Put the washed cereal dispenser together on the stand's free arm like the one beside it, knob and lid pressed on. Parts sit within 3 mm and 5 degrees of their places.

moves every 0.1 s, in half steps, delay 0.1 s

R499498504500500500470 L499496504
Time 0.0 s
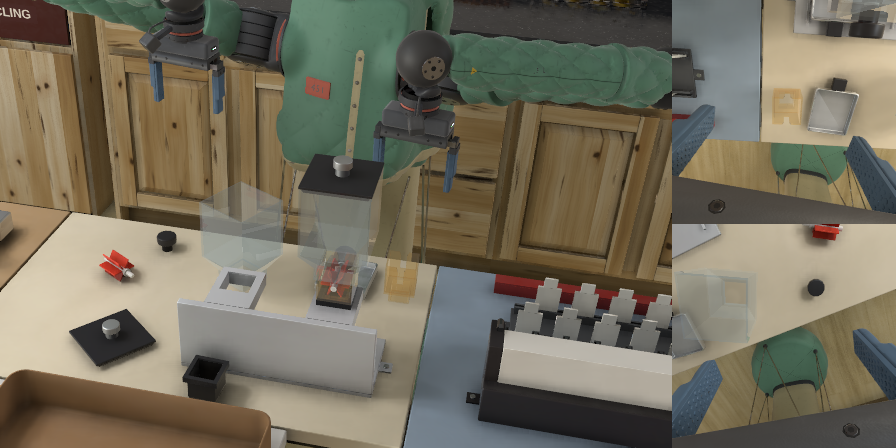C532 R441666623500600500407500537110e351631709 L540678579500600500407500537110e657643623

R500500494
R503502480
R507508453
R511516427500498500500 L499498502
R514520409e541510426
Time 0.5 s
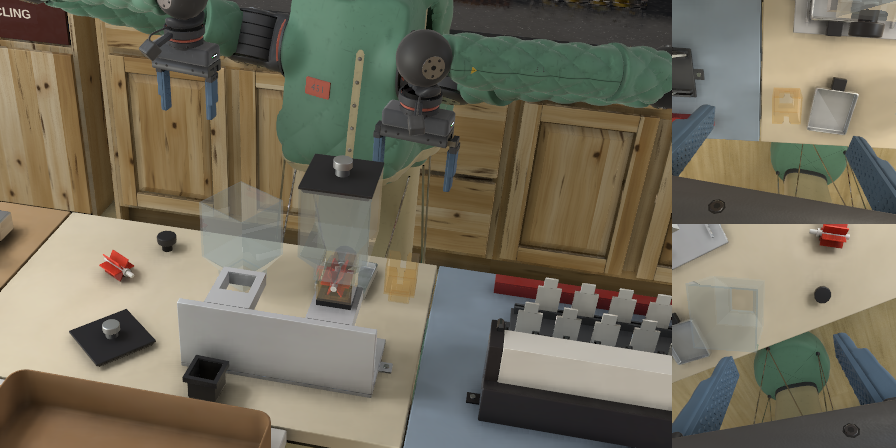C532 R443668615500600501407500537080e353631705 L541678579500600500407500537110e657643623

R515520401498498499500e547508424
R515520401498496499500e550514421
R515522399e553520418
R515522399497498501500e557520419
R516522397497496501500e561522419
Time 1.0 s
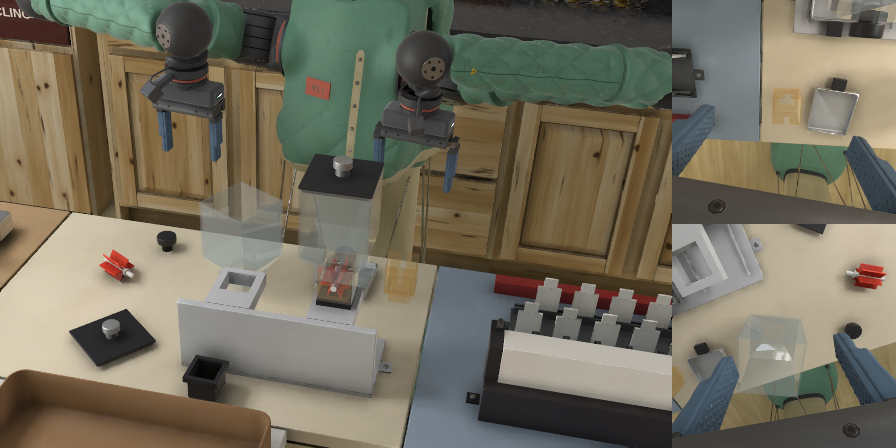C532 R447674587500600501406500535080e365634686 L540678579500600500407500537110e657643623

R516522397e565526420
R516526397498496499500e569530420
R515532401e569532426
R513538404497496501500e573534427
R512546406497496501500
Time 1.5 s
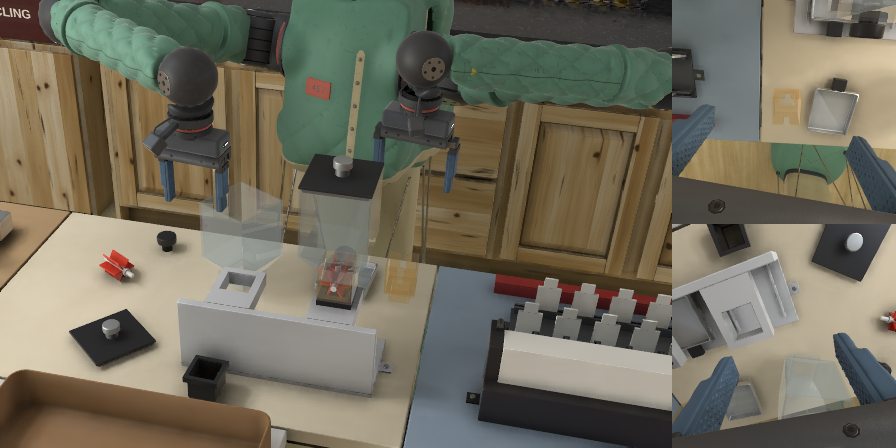C532 R452683559500600501405500532080e382639667 L541678579500600500407500537110e657643623

R513554411
R511566421498498499500
R511576427498496499500
R509584437497496501500
R507590449497496501500
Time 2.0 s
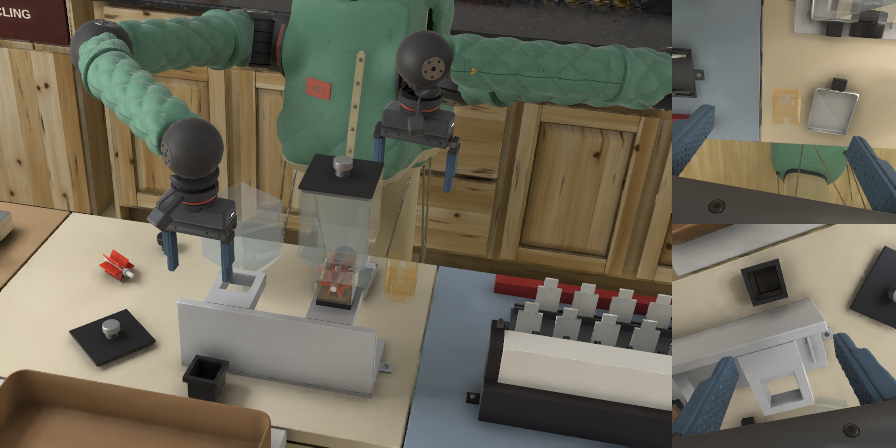C532 R456701536500600501404500528080e399650652 L540678579500600500407500537110e657643623

R504596463
R503594475498498499500
R501588485e532556474
R500574494
R501548498497498501500
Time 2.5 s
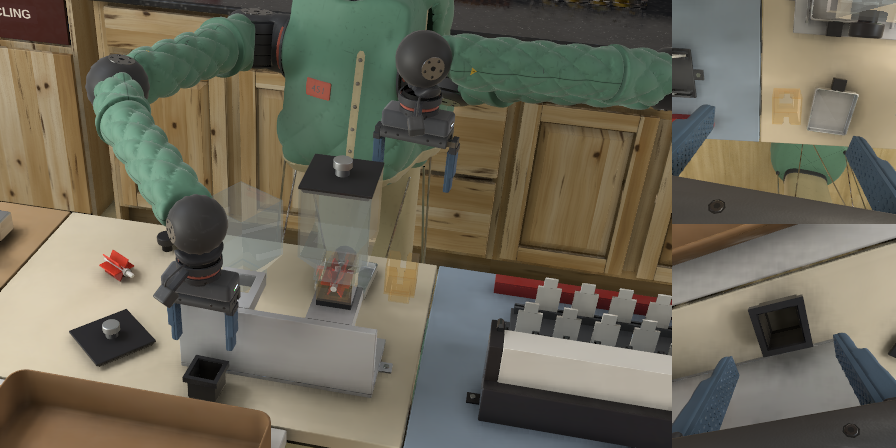C532 R457728527500600500404500526080e406665644 L540678579500600500407500537110e657643623

R499532502
R499514502
hold
hold
R499496504
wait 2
R498494506
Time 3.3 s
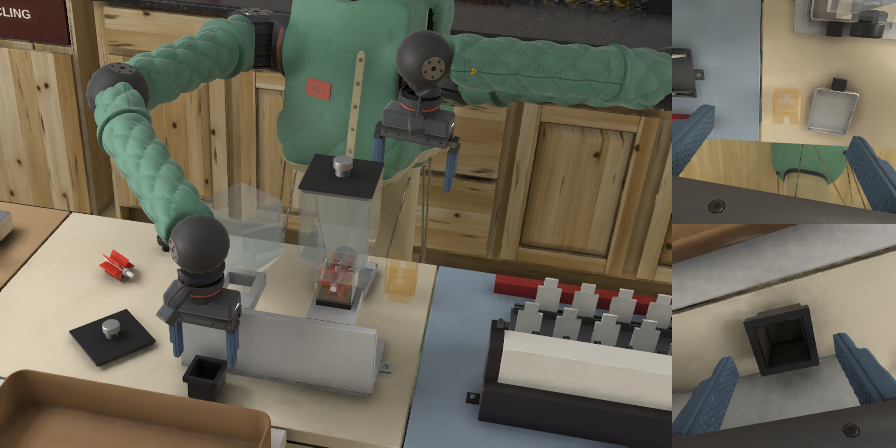C532 R457733527500600499403500526080e406668644 L541678579500600500407500537110e657643623

hold
R498494506
hold
hold
R500506500
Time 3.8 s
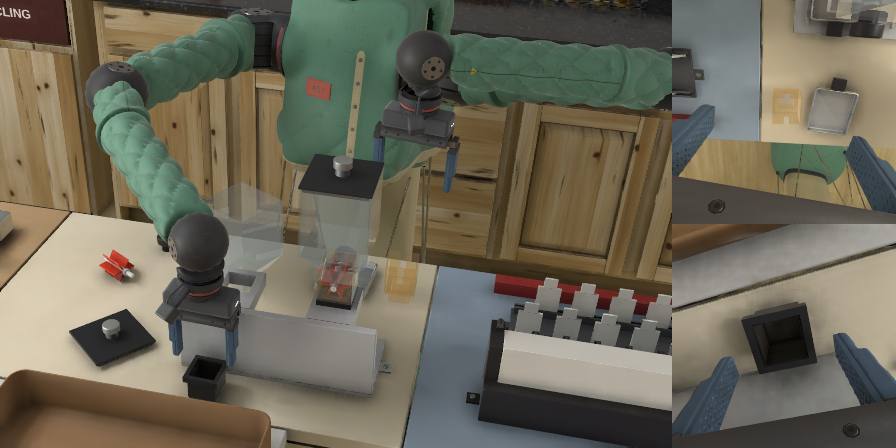C532 R457733527500600499403500526080e405668644 L540678579500600500407500537110e657643623

R500514500
R502524501
R499528502
R499524502503500499500
R499512504
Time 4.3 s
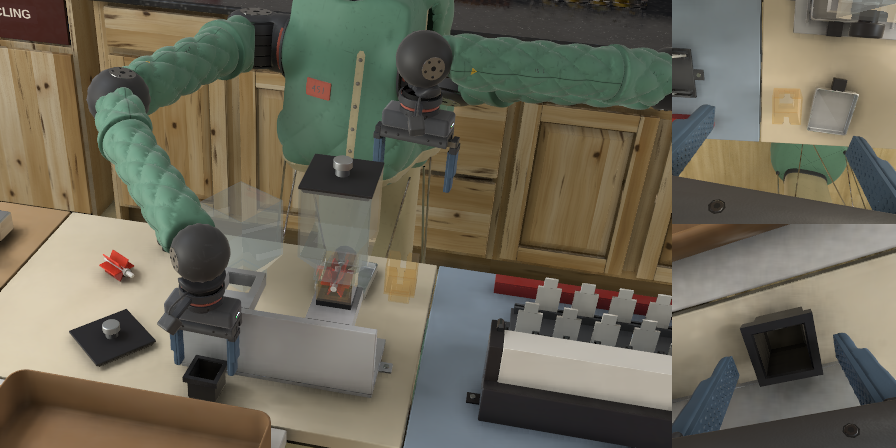C532 R457739527500600500403500526080e406672643 L540678579500600500407500537110e657643623

hold
R499498504
hold
hold
R499496502498500499492
hold
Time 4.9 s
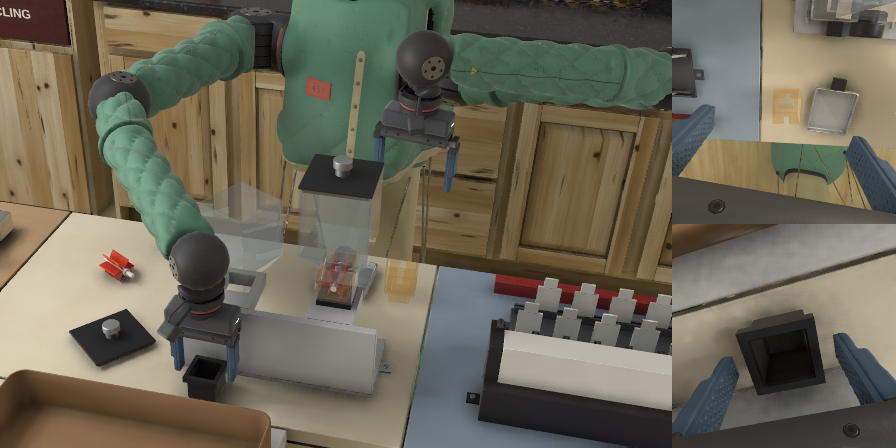C532 R457740527500600501403500526080e406672643 L540678579500600500407500537110e657643623

hold
R499496504500500500492
hold
R499498504500500500492
hold
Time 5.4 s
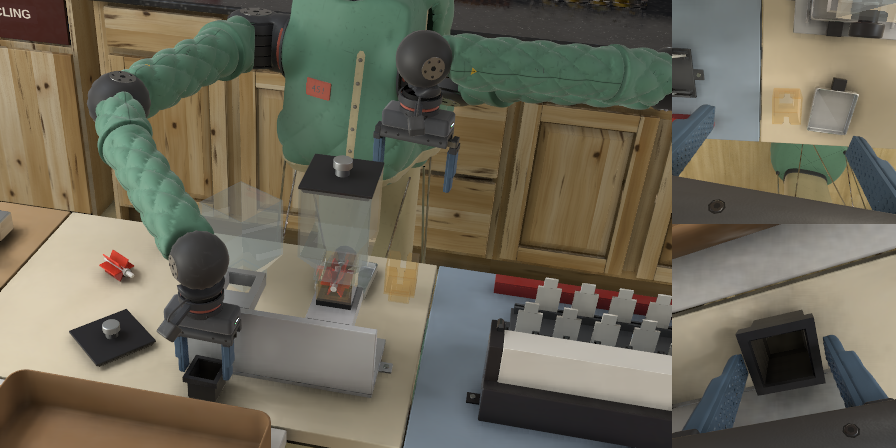C532 R457740527501600500403500526057e406672643 L540678579500600500407500537110e657643623

R499498502500500500492
hold
hold
R499496504
R499484504
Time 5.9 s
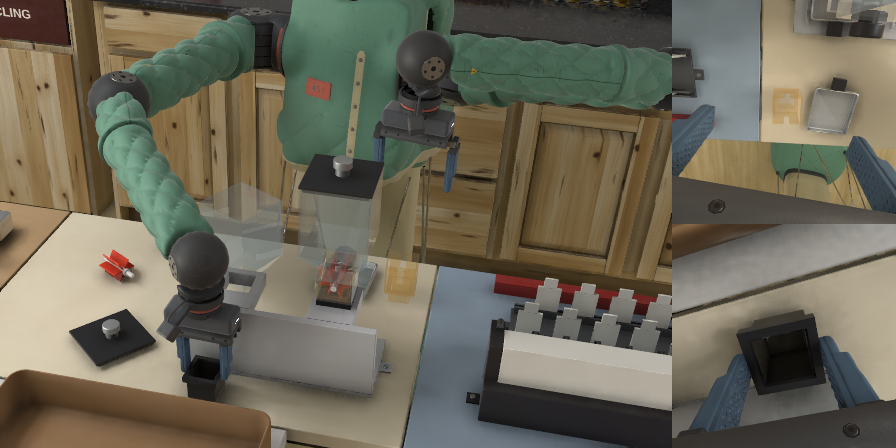C532 R457740527501600500403500526057e406672643 L540678579500600500407500537110e657643623

R499468502
R499440497
R497416492
R497402492
R500398496500498500500
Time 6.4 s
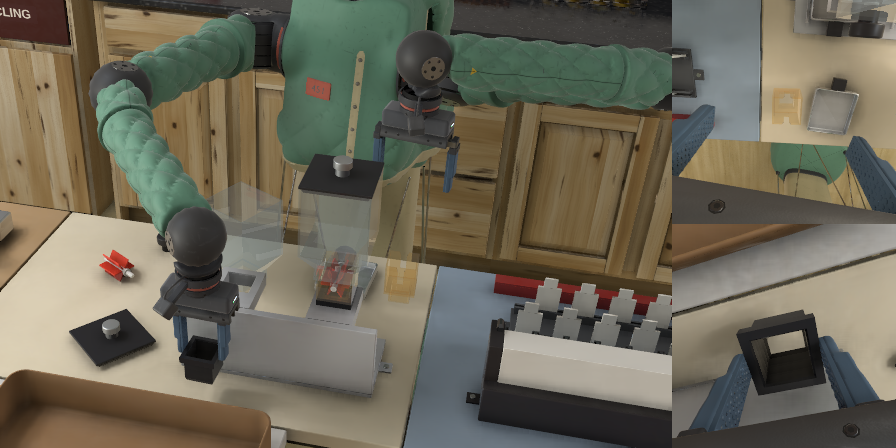C532 R457726525501600500403500526057e408667643 L541678579500600500407500537110e657643623

R502398501
R503396508500498500500
R507408522
R510418536500498500500e506462507
R515444551
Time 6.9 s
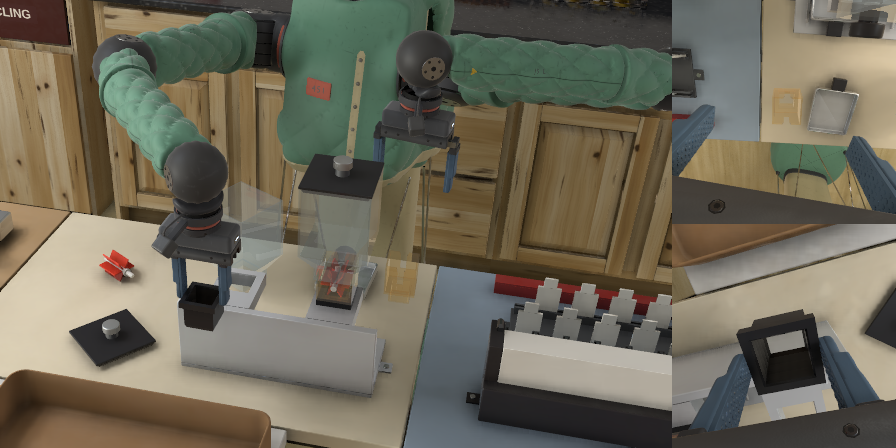C532 R458700527500600500403500524057e410654645 L541678579500600500407500537110e657643623

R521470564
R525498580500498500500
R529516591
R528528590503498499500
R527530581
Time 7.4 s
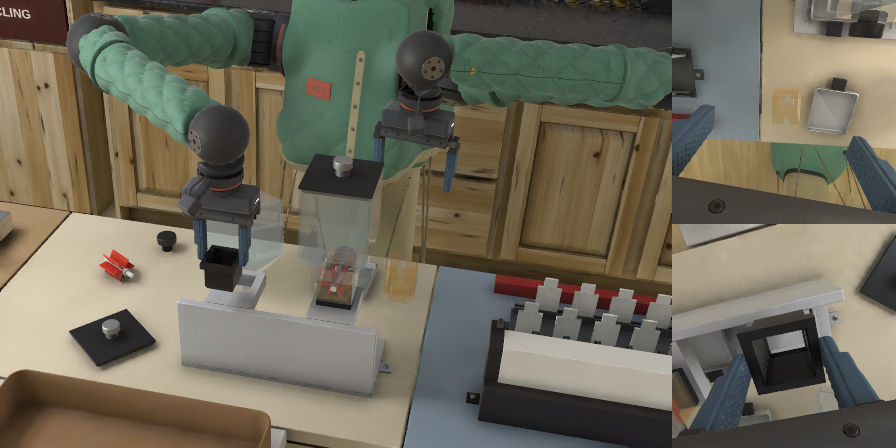C532 R465698547500600500403500522057e397647653 L540678579500600500407500537110e657643623

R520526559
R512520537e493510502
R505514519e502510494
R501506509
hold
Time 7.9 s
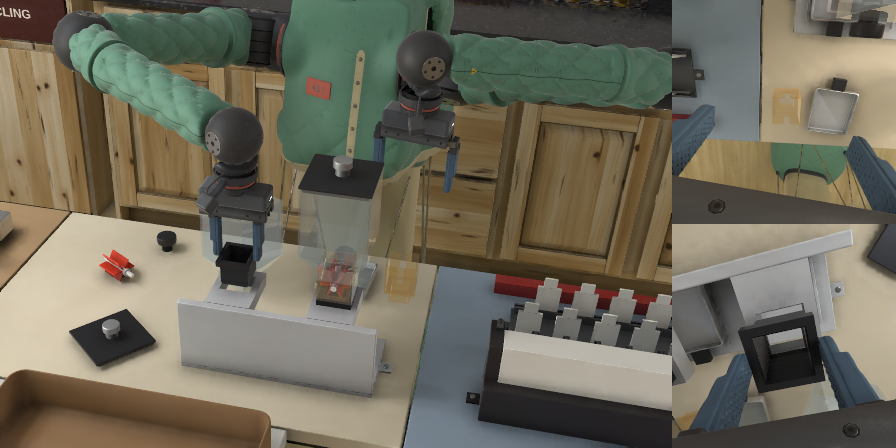C532 R468704558500600501402500522049e389648657 L541678579500600500407500537110e657643623

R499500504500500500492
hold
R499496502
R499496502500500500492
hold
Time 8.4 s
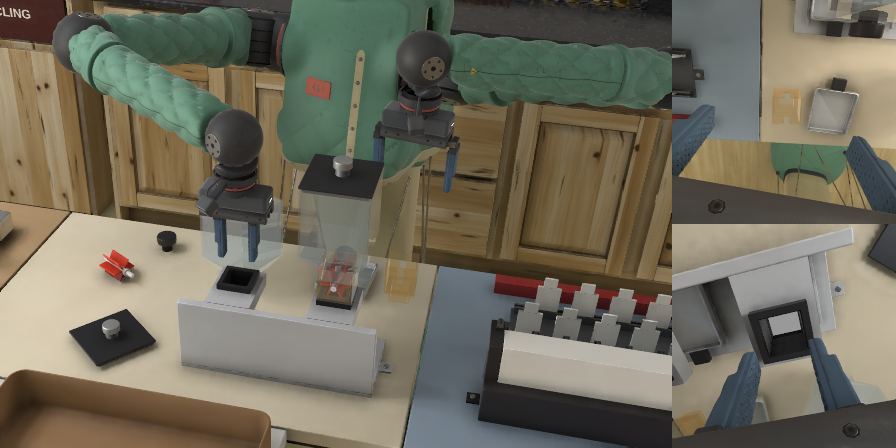C532 R468704558500600501402500522034e389649657 L540678579500600500407500537110e657643623

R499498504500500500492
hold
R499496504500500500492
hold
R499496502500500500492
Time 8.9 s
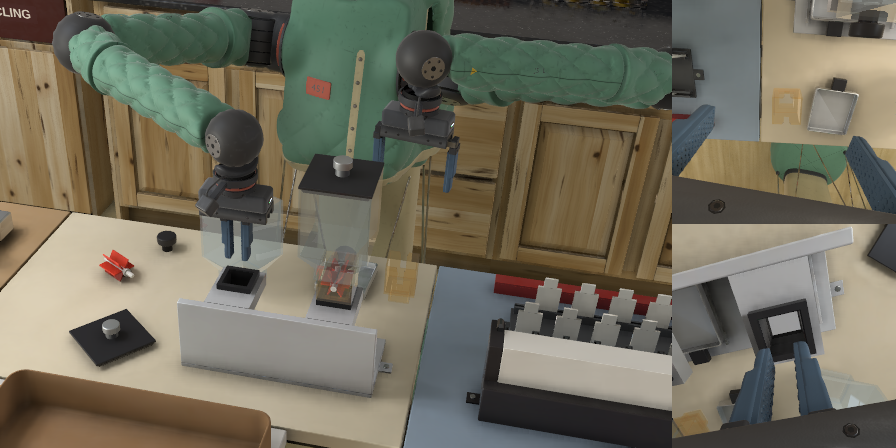C532 R468704558500600501402500522018e389649657 L540678579500600500407500537110e657643623

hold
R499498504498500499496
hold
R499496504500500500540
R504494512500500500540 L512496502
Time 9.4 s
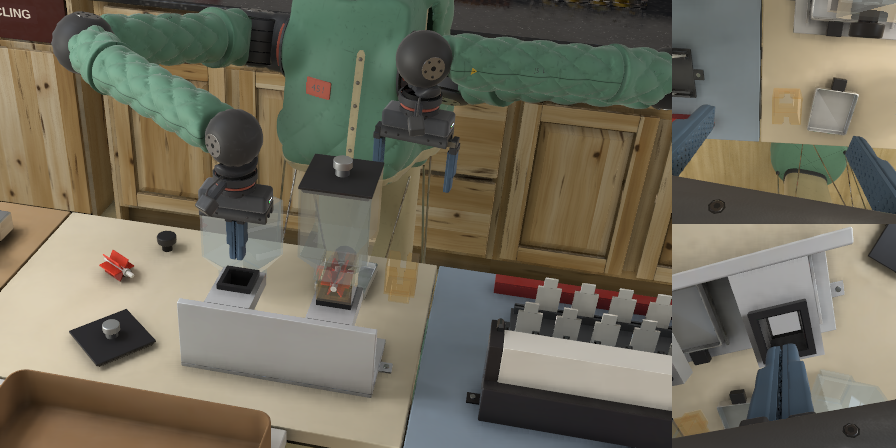C532 R468704558500600501402500522001e389649658 L540678579500600500407500537110e657643623

R510490525500500500540 L527496502
R521480547500500500540 L556494500
R532474568500498500540 L582492499
R539470583 L600492498e557538541
R540468590e490480515 L602492496e556538543
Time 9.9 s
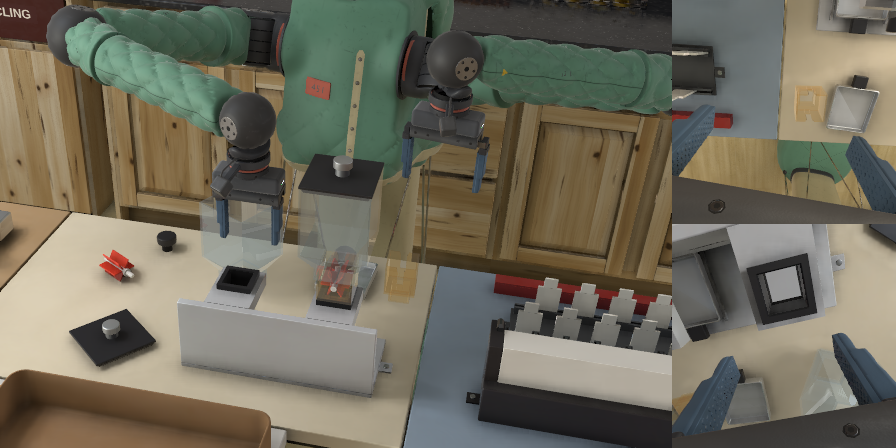C532 R474701570500600501402500521079e386646660 L555677578500600500407500537110e666648628

R542468591500498500500e492478514 L607492496e556542545
R547472589e498482510 L605492495e552542544
R556480584e508486501 L603494495e546542543
R565488576501498498500e519490490 L600494496e542542542
R579502562e535494475 L587494497
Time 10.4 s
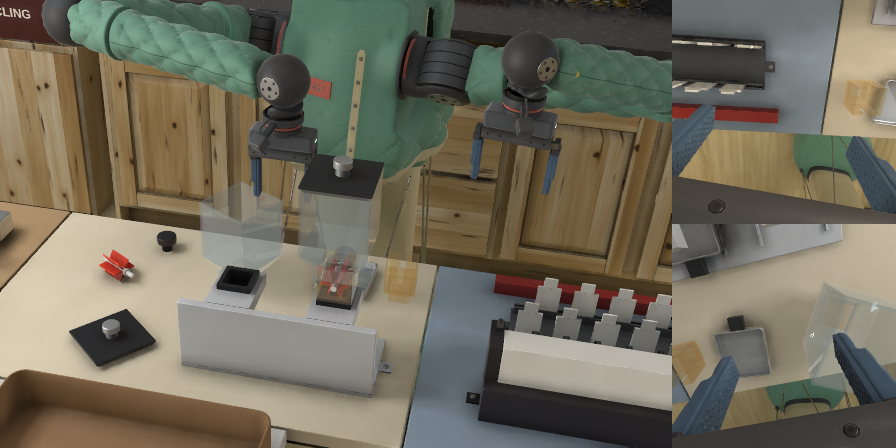C532 R487694593500600500402500520079e383639666 L584676577500600500407500537110e682660643

R588514545500498500500 L567494498
R592526527 L548494499
R592534512501498498500 L530496501
R590542500501498498500e577522446 L513496501
R585546492500498500500e580522447
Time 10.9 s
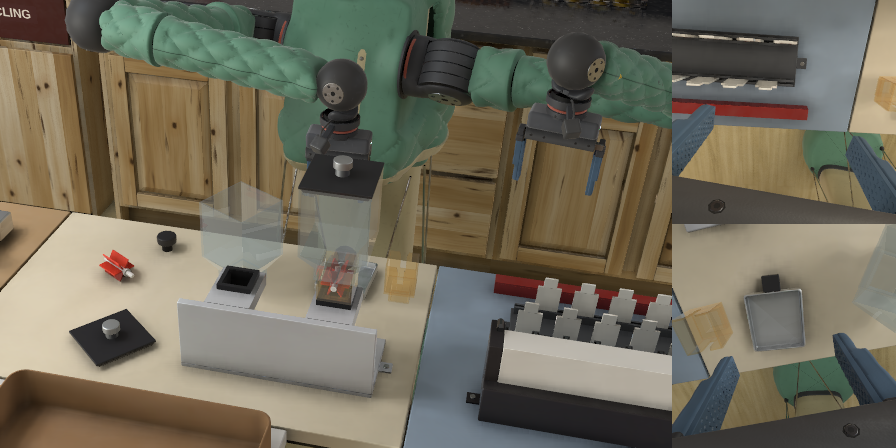C532 R512701601500600500402500518079e396638657 L599676576500600500407500537110e688667651

R587548486e585528447
R585550485498498499500e584534449
R580552486e580538454
R573552488498498499500e573538460
R555548491e560538467
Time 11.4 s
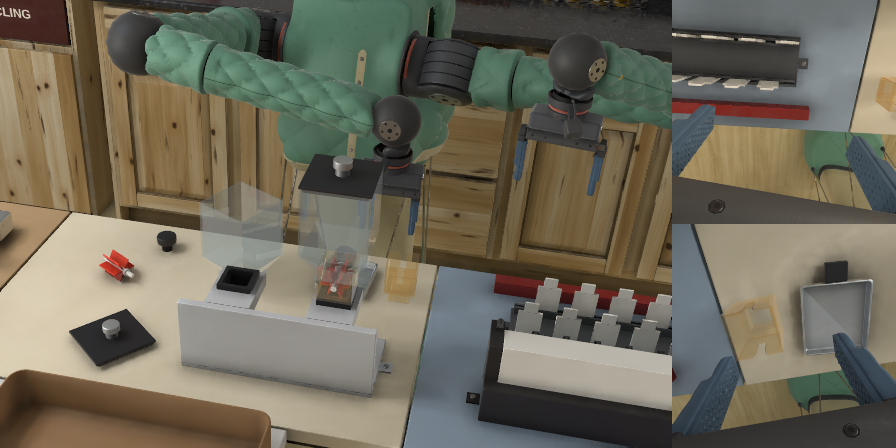C532 R535715597500600500401500517079e416644645 L599676576500600500407500537110e689668651

R536538497e541534477
R517526500e525524486
R506514500
R499504502
hold
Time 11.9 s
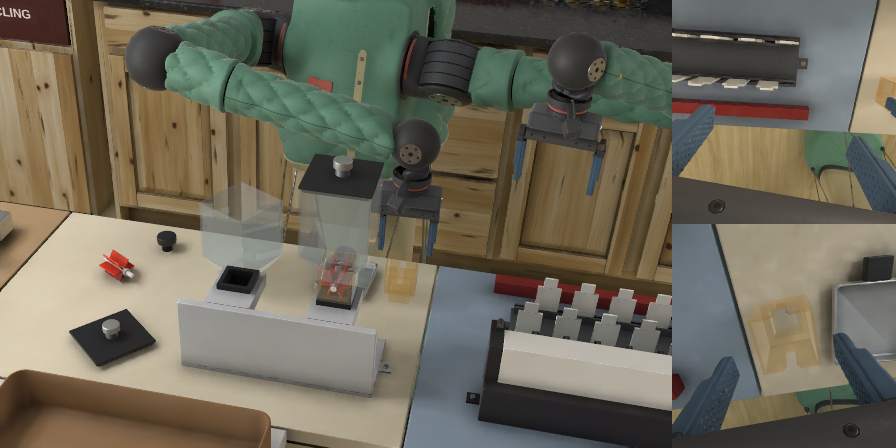C532 R542724596500600500401500516079e425649641 L599676576500600500407500537110e688667651

R499498502
hold
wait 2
L499494504
L498492506
L496492505
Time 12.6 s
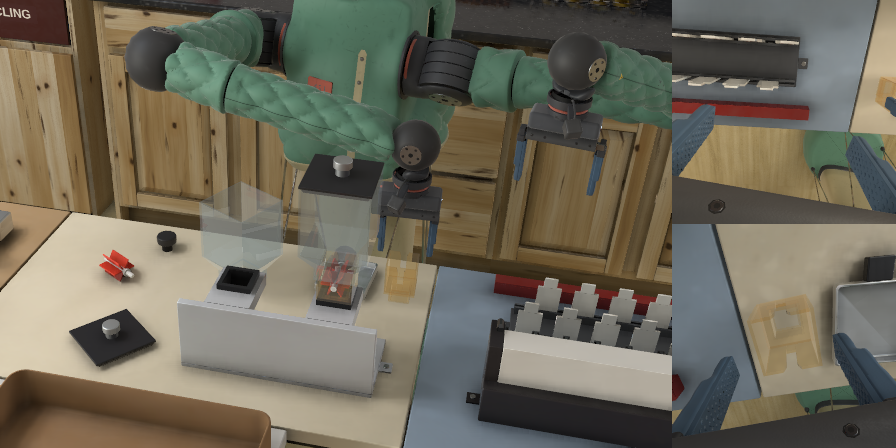C532 R542724596500600500401500516079e425649641 L599676576500600500407500537110e689667651

hold
L499496504
hold
hold
R499504504
R497512503
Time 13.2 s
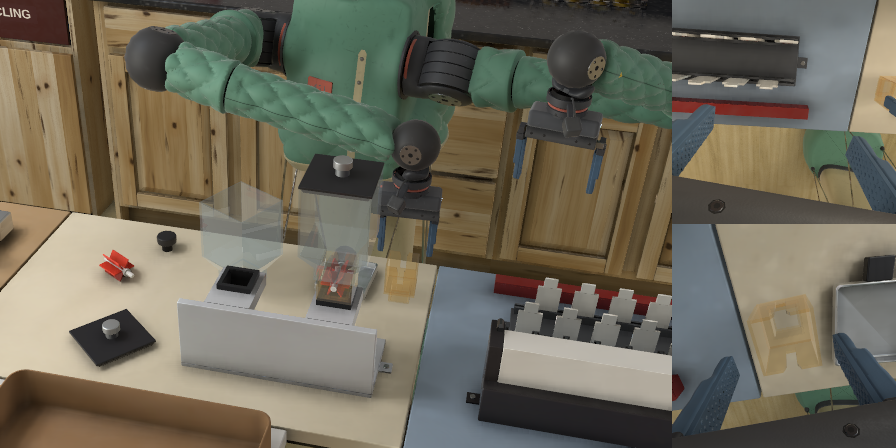C532 R542724596500600500401500516079e425649641 L599675576500600500407500537110e688667651

R497526503500502500500
R497536503
R497538503
R499534504
R499522504
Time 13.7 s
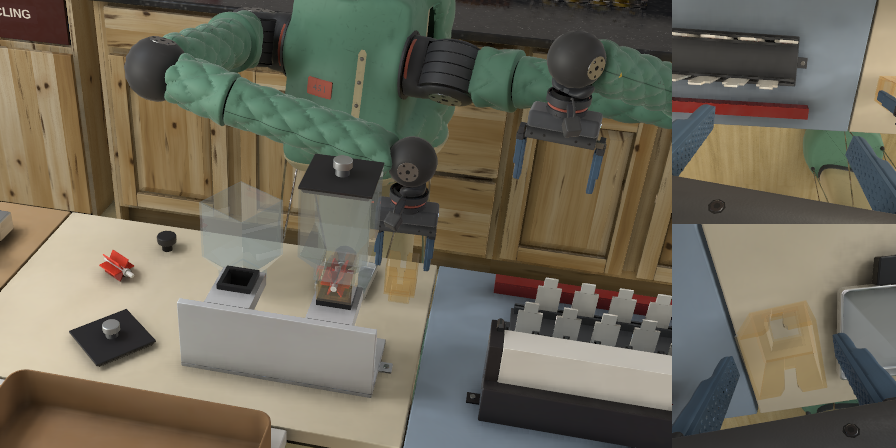C532 R541733596500600500401500517079e425653640 L599675576500600500407500537110e688667651

R499510504
R499502504
hold
R499498502
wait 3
R501496503500500500493
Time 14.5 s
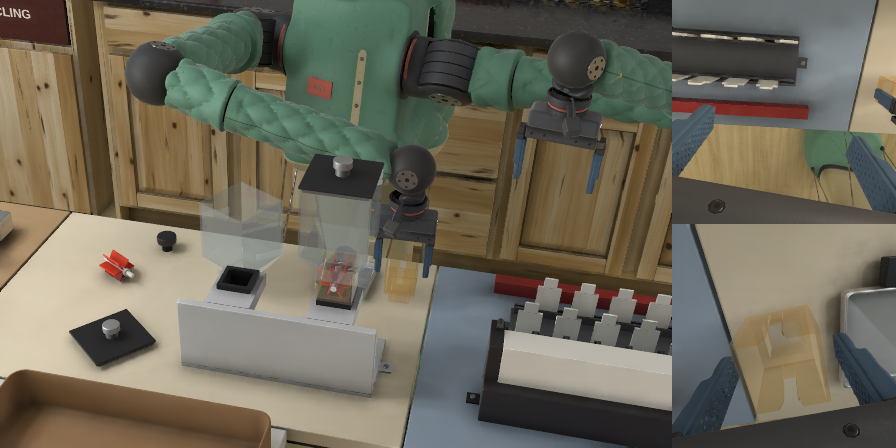C532 R541736596500600500401500517079e425656639 L599675576500600500407500537110e688667651

hold
hold
R497496503500500500493
hold
R499498502500500500493
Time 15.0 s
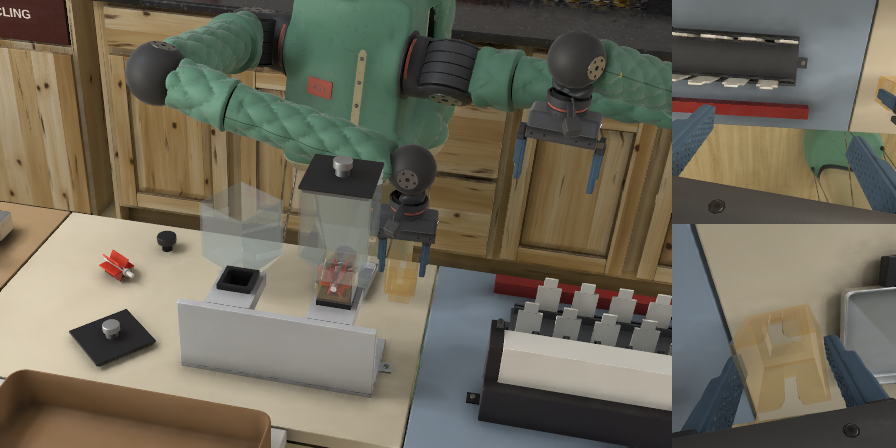C532 R541736596499600500401499517065e425655639 L599675576500600500407500537110e688667651

hold
R499498502498500499493
hold
R499496504500500500493
R499490504
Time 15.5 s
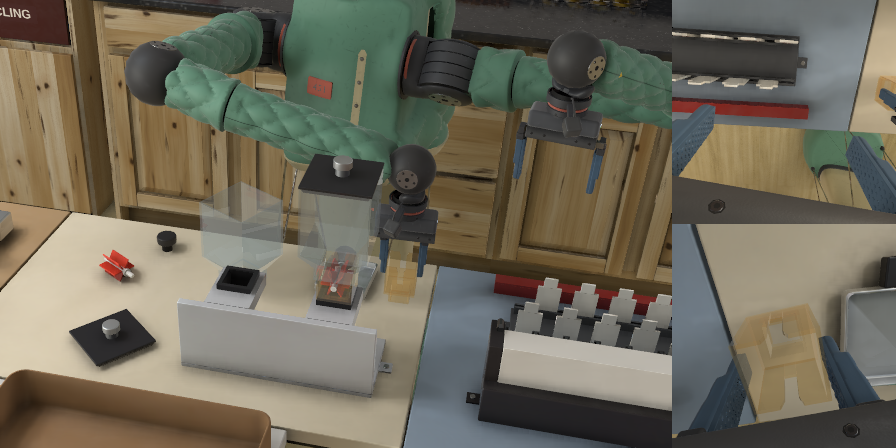C532 R541736596500600500401500517057e425656639 L599675576500600500407500537110e688667651

R499480502
R488462504
R466444510
R443430515500502500500e455468523
R425424516e441466531
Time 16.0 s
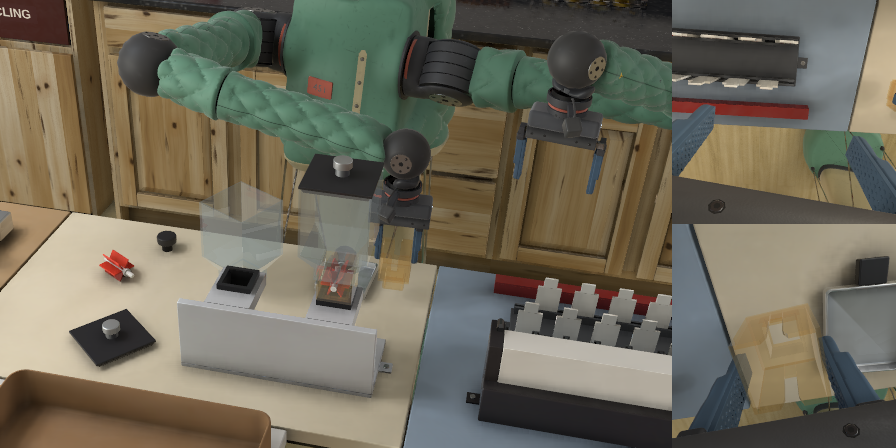C532 R537727597500600500401500517057e421652641 L599675576500600500407500537110e688667651

R416424519e432468538
R416430519e434474539
R412428518500502500500e432476543
R413428516e434480543
R409432508e439484543
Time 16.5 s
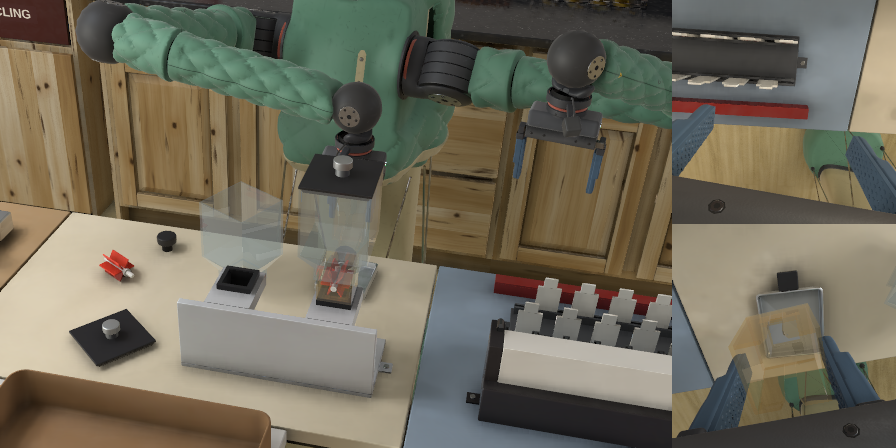C532 R514708601500600500402500519057e401641653 L599675576500600500407500537110e688668651

R407434496e443486542
R407444481500502500500e452494535
R409452463e462502526
R418466445e478508513
R425480426e494514498
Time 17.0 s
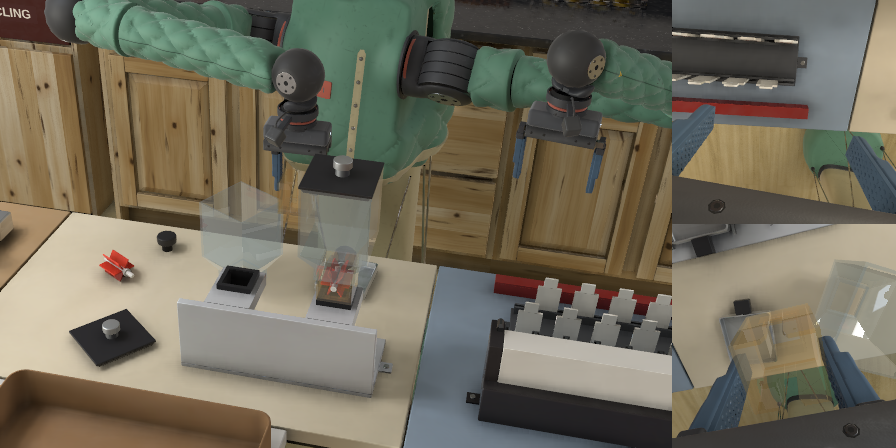C532 R489693595501600500402501520057e385637665 L599675576500600500407500537110e689668651

R436492415500502500500e508520484
R444502406e522524472
R451510404
R455514406
R463516419497502501500
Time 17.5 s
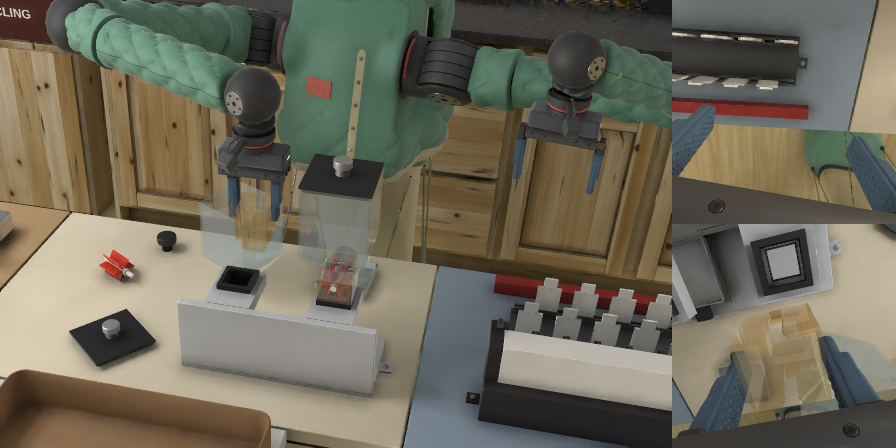C532 R474694570501600501402501520057e385641663 L599675576500600500407500537110e689668651

R471516442
R484514468
R492508486
R497504497
hold
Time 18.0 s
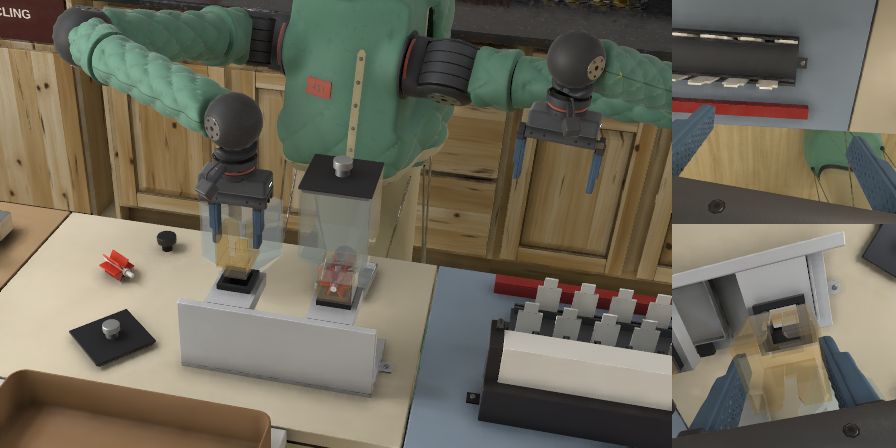C532 R468698558500600500402500521057e389646658 L599675576500600500407500537110e689668651

hold
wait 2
R499500502
R499506502
R499510504
R499512504
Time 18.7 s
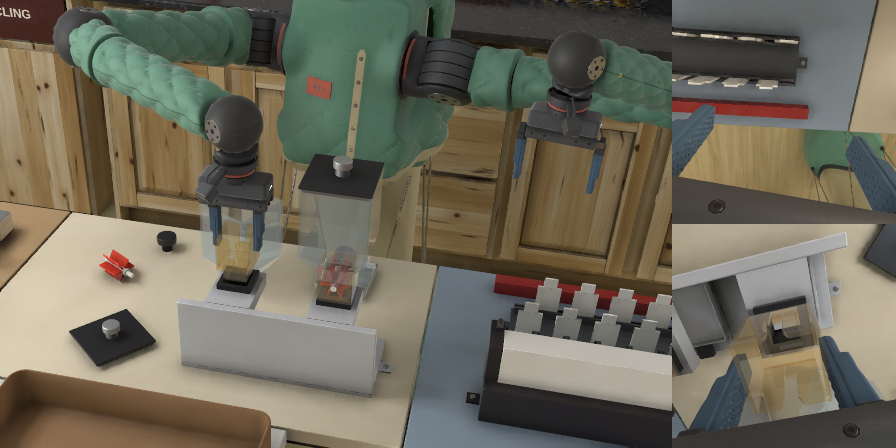C532 R468699558500600500402500521057e389647658 L599675576500600500407500537110e689668651

R499514504e514510486
R499518504
R499516502
R499516502
R499510502
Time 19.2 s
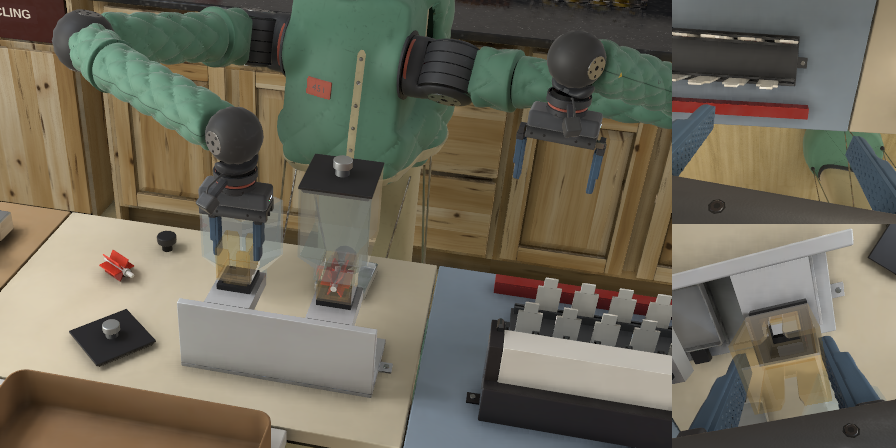C532 R468704558500600500402500521057e389648658 L599675576500600500407500537110e689668651

R499504504
R499500504
hold
R499498502500500500500
hold
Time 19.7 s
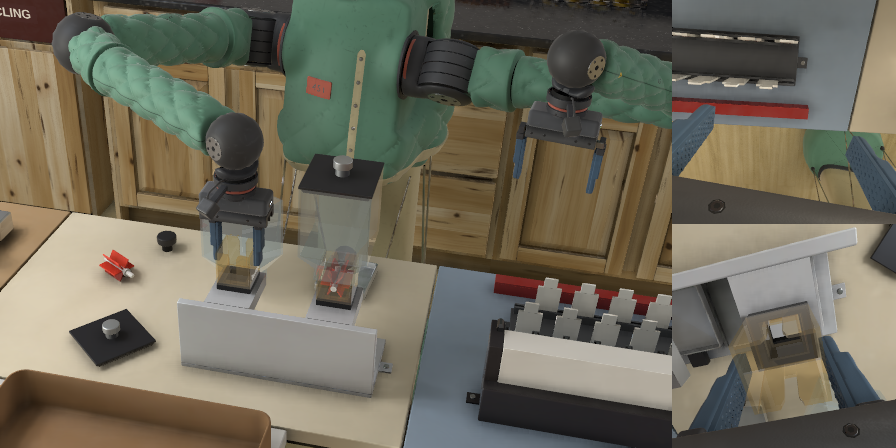C532 R468706558500600500402500521057e389649658 L599675576500600500407500537110e689668651

R499498504500500500540
R499498504500500500540
R499498504500500500540
R499498502500500500540
R499496502500500500523
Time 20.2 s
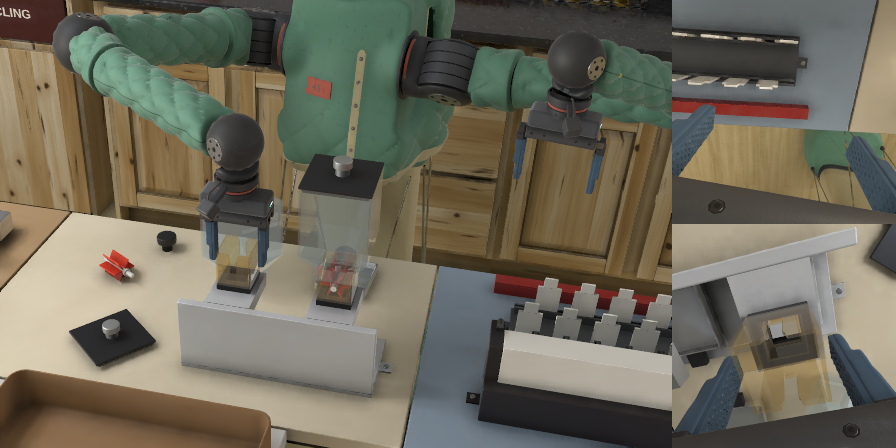C532 R468706558500600500402500521083e389649657 L599675576500600500407500537110e689668651

hold
R499494504
R499482504
R499464504
R496446505500504500500
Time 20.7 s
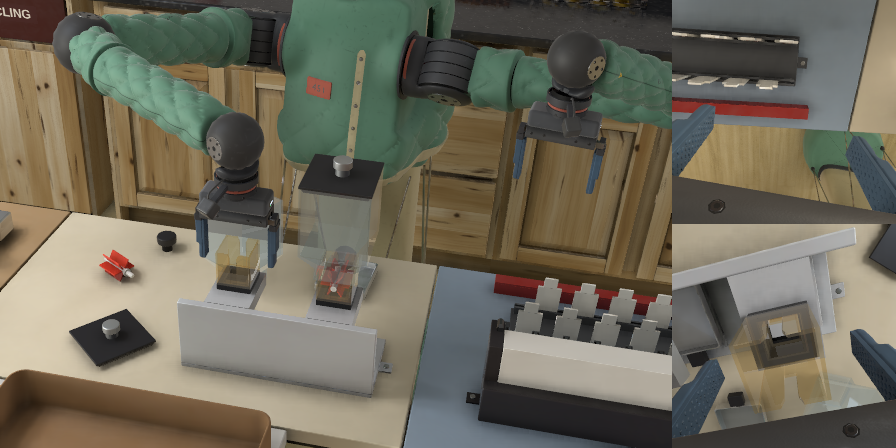C532 R468705558500600500402500521106e389649658 L599675576500600500407500537110e689668651

R490436509500512500500
R471448525498534499500
R449470545500556500500e466478534
R436490555500572500500e456480543
R436498555500580500500e453488544
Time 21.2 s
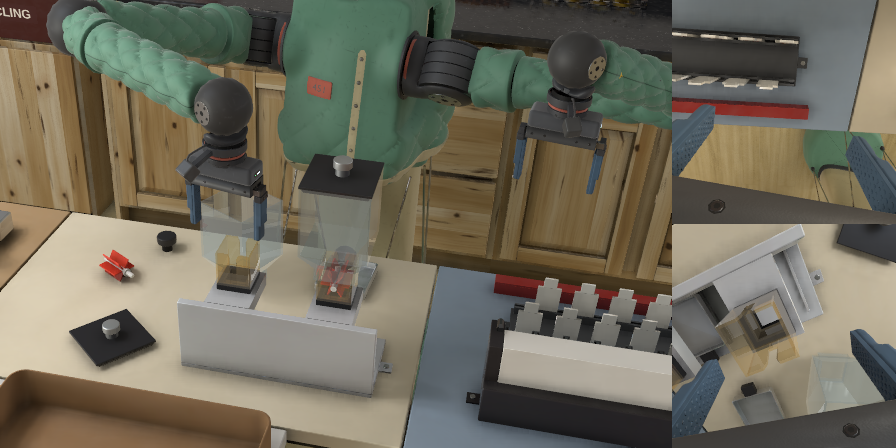C532 R462693563500600500411499545106e384642664 L599675576500600500407500537110e689668651

R439506552500582500500e456494541
R441506548500586500500e461492541
R446510546501584498500e466492538
R448514546501584498500
R449518545500584500500
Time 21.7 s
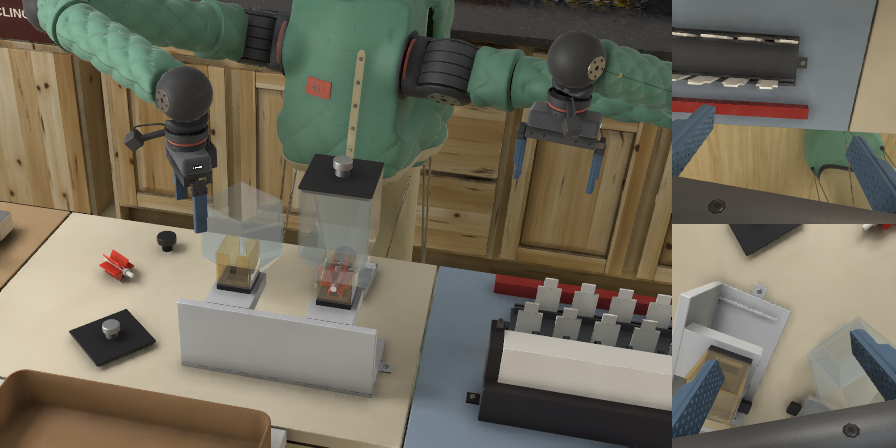C532 R446695576500600500468500595106e370637678 L599675576500600500407500537110e689668651

R450522541500584500500
R453524540500586500500e477494532
R455528538500586500500e480492529
R458530537500584500500e481498527
R458532537500584500500e481502527
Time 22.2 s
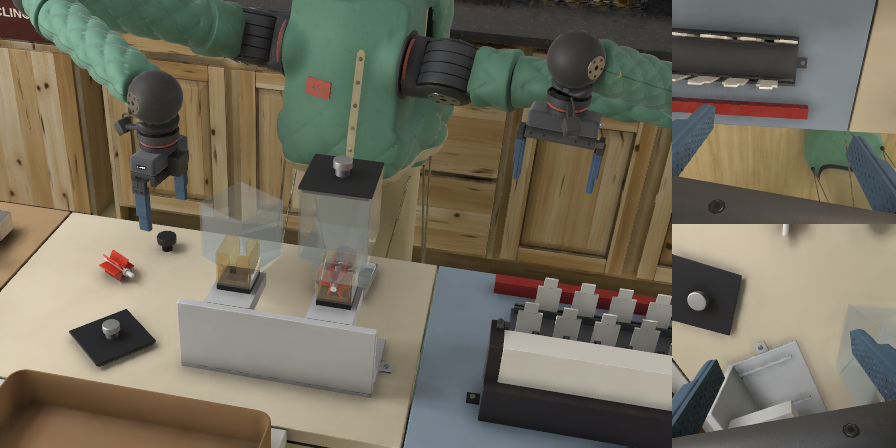C532 R433702586500600500545500589106e361634691 L599675576500600500407500537110e689668651

R456534537500584500500e482502525
R457536535500584500500e482502523
R459538535500584500500e485502522
R460542538500584500500e485506522
R458544537500584500500e482508523
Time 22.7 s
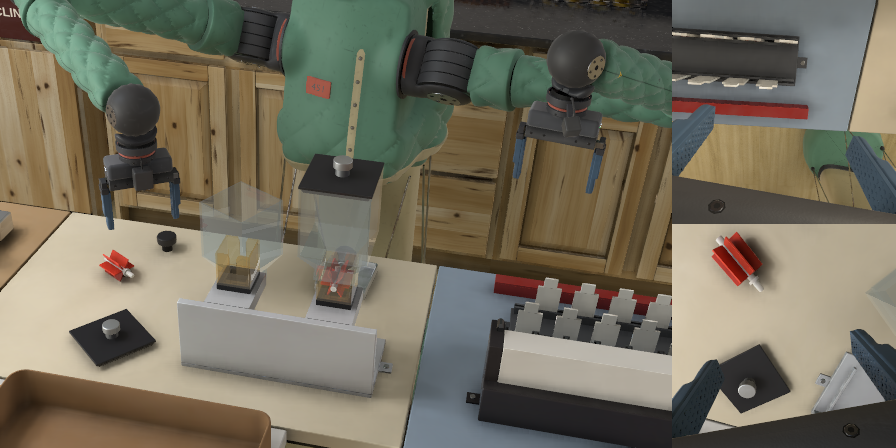C532 R421712595500600500595500530106e354633701 L599675576500600500407500537110e689668651

R456548537500584500500e483510521
R456552537500582500500e484512520
R458556537500578500500e485514518
R464552531500566500500e489514511
R474546522500550500500
